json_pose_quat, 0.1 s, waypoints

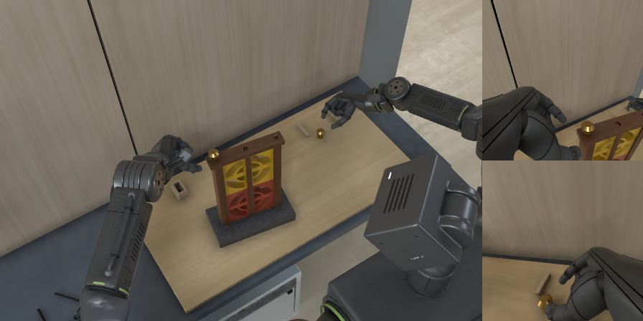R 632 -271 59, -1 77 -64, 100 1 0, 18, tips 13 19 104, 13 61 105, 5 37 62, -8 34 55, -18 33 50. L 510 175 357, -6 -62 -78, -99 12 -2, 23, tips 12 -15 104, 13 -64 106, 5 -36 62, -8 -34 55, -18 -33 49. Base. Camera -170 422 1304, 53 -27 -80, -52 -85 -5
{"right": {"position": [0.632, -0.271, 0.059], "rotation": [0.301, -0.638, -0.643, -0.297], "gripper": 0.018, "thumb": [0.013, 0.019, 0.104], "index": [0.013, 0.061, 0.105], "middle": [0.005, 0.037, 0.062], "ring": [-0.008, 0.034, 0.055], "little": [-0.018, 0.033, 0.050]}, "left": {"position": [0.510, 0.175, 0.357], "rotation": [0.242, 0.622, -0.710, 0.226], "gripper": 0.023, "thumb": [0.012, -0.015, 0.104], "index": [0.013, -0.064, 0.106], "middle": [0.005, -0.036, 0.062], "ring": [-0.008, -0.034, 0.055], "little": [-0.018, -0.033, 0.049]}, "base": [0.000, 0.000, 0.000]}

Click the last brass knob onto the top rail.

{"right": {"position": [0.632, -0.250, 0.039], "rotation": [0.298, -0.640, -0.643, -0.297], "gripper": 0.015, "thumb": [0.013, 0.022, 0.105], "index": [0.013, 0.058, 0.106], "little": [-0.018, 0.033, 0.049]}, "left": {"rotation": [0.242, 0.624, -0.707, 0.226], "index": [0.013, -0.065, 0.106]}}
